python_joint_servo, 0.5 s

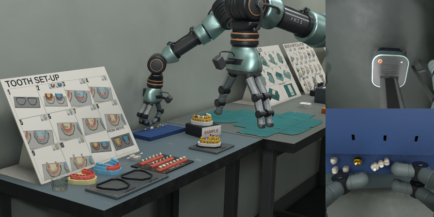R joints -4 45 43 56 -50 -59, 272 -671 842, 4 -10 -99, 93 37 0, 27, tips 0 -22 129, 12 21 130, -12 21 130. L joints 31 -12 73 -11 -105 94, 572 144 1061, 0 0 -100, 0 -100 0, 126, tips 0 75 145, 12 -74 147, -12 -74 147. Torso joints 945. Base. Camera 1363 995 1293, -56 -81 -19, -83 56 2
right.servo_j([-0.076, 0.793, 0.743, 0.973, -0.871, -1.027])
right.gripper.move(0.027)
right.move_thumb(0.000, -0.022, 0.129)
right.move_index(0.012, 0.021, 0.130)
right.move_middle(-0.012, 0.021, 0.130)
left.servo_j([0.548, -0.211, 1.280, -0.186, -1.834, 1.634])
left.gripper.move(0.126)
left.move_thumb(0.000, 0.075, 0.145)
left.move_index(0.012, -0.074, 0.147)
left.move_middle(-0.012, -0.074, 0.147)
torso.move(0.945)
base.move(0.000, 0.000, 0.000)

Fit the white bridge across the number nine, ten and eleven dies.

right.servo_j([-0.007, 0.761, 0.639, 0.961, -0.847, -1.102])
right.move_thumb(0.000, -0.023, 0.129)
